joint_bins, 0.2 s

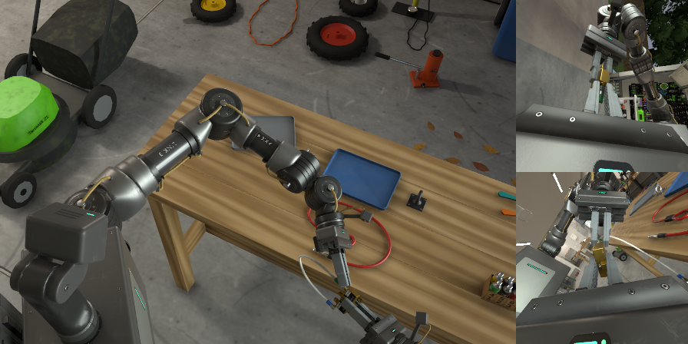R joints 73 16 -77 53 -58 69 -113, 563 5 968, -42 91 0, 69 33 -64, 16. L joints 93 37 -113 92 -1 38 -42, 565 49 988, -9 -94 -32, -51 -23 83, 11. Torso joints 674. Camera 249 -361 2046, 17 58 -80, 96 -29 -1

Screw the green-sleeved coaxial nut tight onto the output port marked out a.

128 128 127 127 128 129 128 0 157 127 110 161 113 70 72 18 128
